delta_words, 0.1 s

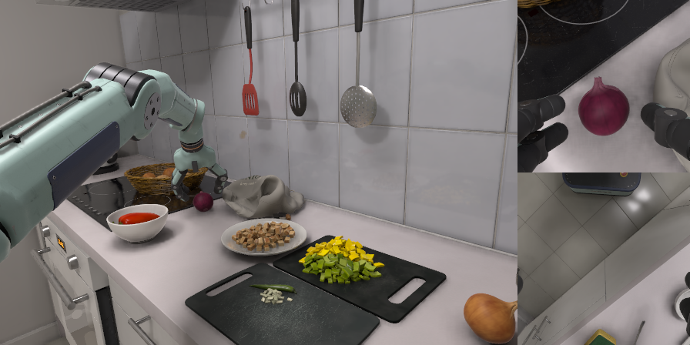R 156 150 -21, 0 100 0, 6 0 100, 152, tips 0 -92 177, 15 90 178, -15 90 178. L -191 316 1061, -3 86 51, 99 -3 10, 73, tips 0 48 177, 15 -47 178, -15 -48 178. Camera 389, -1 25 97, 100 6 0

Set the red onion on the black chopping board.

R right 0 L down 18 away 8 tipaway 0 open 2t500501500i500499500m500499500
